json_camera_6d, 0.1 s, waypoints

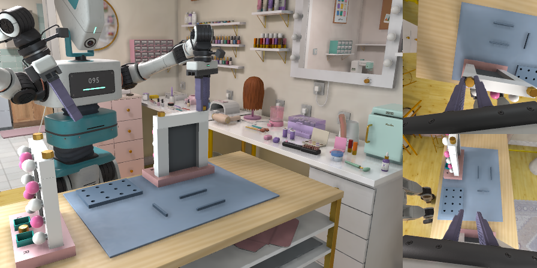R -339 -53 926, 37 81 45, 50 23 -84, 33. L 4 -99 1263, 0 96 27, -60 21 -77, 23. Base. Camera 503, 1 -96 -27
{"right": {"position": [-0.339, -0.053, 0.926], "rotation": [0.785, -0.532, 0.318, 0.497, 0.233, -0.836], "gripper": 0.033}, "left": {"position": [0.004, -0.099, 1.263], "rotation": [0.803, 0.162, -0.574, -0.596, 0.211, -0.775], "gripper": 0.023}, "base": [0.000, 0.000, 0.000]}

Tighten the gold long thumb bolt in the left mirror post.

{"right": {"position": [-0.339, -0.053, 0.926], "rotation": [0.783, -0.537, 0.314, 0.495, 0.231, -0.837], "gripper": 0.033}, "left": {"position": [0.004, -0.101, 1.263], "rotation": [0.616, 0.212, -0.759, -0.788, 0.160, -0.595], "gripper": 0.034}, "base": [0.000, 0.000, 0.000]}
